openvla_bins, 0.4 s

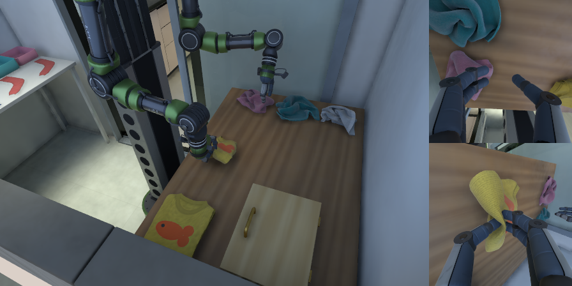R -12 24 986, 29 13 95, 24 -97 6, 0, tips 0 -6 143, 12 9 146, -12 9 146. L 229 -210 1185, 7 72 69, -40 65 -64, 40, tips 0 29 146, 12 -28 147, -12 -28 147. Base. Camera 813, -7 -72 -69

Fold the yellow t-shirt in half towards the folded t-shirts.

122 150 127 122 127 129 0 128 128 128 128 128 128 128 128 128 128 128 128 128 128 128 80 128 128 128 128 128 128 128 128 128 128 128 128
